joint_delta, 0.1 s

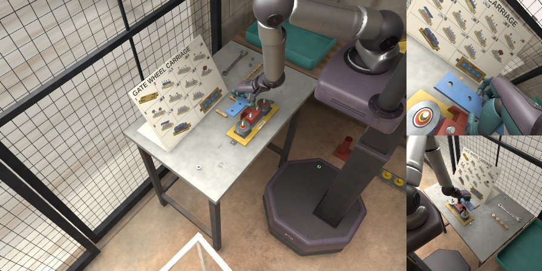R joints -47 70 -16 121 17 -39 28, 415 152 883, 1 0 -100, 100 1 1, 23, tips 17 20 107, 17 73 107, 7 44 63, -10 41 57, -22 41 52. Torso joints 887. Base. Camera -75 898 1883, 42 -42 -81, -76 -65 -6

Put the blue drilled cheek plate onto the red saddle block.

R458489523570543452509485t502520493i503481492m500501499r499500499l500500500 B500500500
